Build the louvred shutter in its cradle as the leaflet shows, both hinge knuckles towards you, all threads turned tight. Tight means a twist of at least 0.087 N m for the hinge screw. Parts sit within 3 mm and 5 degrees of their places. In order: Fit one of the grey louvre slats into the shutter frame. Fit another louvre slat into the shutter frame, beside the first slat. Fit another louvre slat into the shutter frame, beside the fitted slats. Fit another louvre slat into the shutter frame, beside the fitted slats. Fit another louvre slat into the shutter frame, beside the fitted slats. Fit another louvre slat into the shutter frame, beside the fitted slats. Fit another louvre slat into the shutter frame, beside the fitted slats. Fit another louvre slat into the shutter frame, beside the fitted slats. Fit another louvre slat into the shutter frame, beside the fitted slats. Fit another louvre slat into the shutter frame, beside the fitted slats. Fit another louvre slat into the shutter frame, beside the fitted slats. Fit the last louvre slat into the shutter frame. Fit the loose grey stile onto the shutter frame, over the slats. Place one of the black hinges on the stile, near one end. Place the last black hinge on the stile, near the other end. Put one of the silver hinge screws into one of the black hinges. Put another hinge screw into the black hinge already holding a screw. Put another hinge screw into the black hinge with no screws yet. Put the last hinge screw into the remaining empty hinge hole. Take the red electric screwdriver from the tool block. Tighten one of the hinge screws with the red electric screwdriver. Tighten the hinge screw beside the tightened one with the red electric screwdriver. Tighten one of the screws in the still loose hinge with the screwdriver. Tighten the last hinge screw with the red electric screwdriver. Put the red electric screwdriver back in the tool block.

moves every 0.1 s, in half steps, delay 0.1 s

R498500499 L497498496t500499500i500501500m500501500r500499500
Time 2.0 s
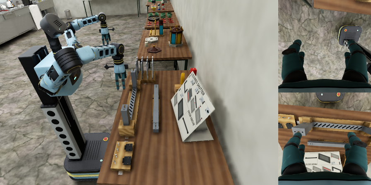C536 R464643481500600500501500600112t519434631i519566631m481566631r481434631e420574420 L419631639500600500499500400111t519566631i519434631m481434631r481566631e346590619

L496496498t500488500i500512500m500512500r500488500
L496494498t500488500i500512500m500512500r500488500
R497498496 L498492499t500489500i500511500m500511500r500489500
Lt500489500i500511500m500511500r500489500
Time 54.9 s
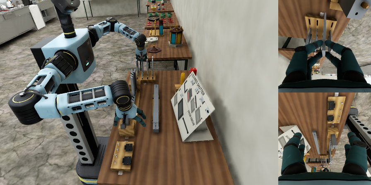C536 R482639389503595531400500510112t519434631i519566631m481566631r481434631e404585359 L497654584497590544400500493002t518508630i519489630m481489630r481507630e440585608

Re502500501 L492502365498474499500e596494435
L484502363498474499500e589496430
L481502364498474499500e584496423
L481502364498474499500
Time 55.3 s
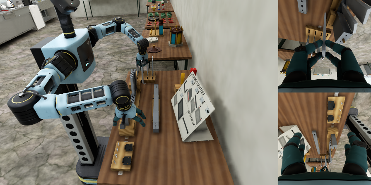C536 R481638389503595531400500510112t519434631i519566631m481566631r481434631e404586359 L497655561490589544402500478002t518507630i519489630m481489630r481507630e457584598

L480504366498472499500
L480502366498472499500
L478502365497472501500
L479502363497474501500
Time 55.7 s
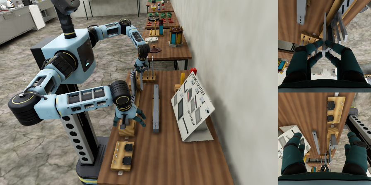C536 R481638389503595531400500510112t519434631i519566631m481566631r481434631e404586359 L494655537484589542407501463002t518507630i519489630m481489630r481507630e470585583

L479502368497474501500e544514399
L471502384498476499500
L460504412496480498500
L442506472492488494500
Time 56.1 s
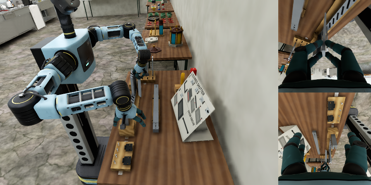C536 R481638389503595531400500510112t519434631i519566631m481566631r481434631e404586359 L490656515478589539414501449002t518507630i519489630m481489630r481507630e478588566

L429508532488494492500
L421508582485498490500
L418508605485500490500
L423506605485500490500
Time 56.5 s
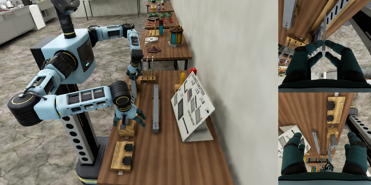C536 R481638389503595531400500510112t519434631i519566631m481566631r481434631e404586359 L477657522482593531416502446002t518507630i519489630m481489630r481507630e473588578

L434508590486500491500
L461518559t500490496m500518491
L488528530e476506526
L502526510500500500500e498500504
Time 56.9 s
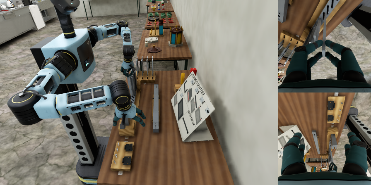C536 R481638389503595531400500510112t519434631i519566631m481566631r481434631e404586359 L469659533486596526416502446002t518508630i519489630m481489630r481507630e463589591

Le503498499
hold
hold
hold
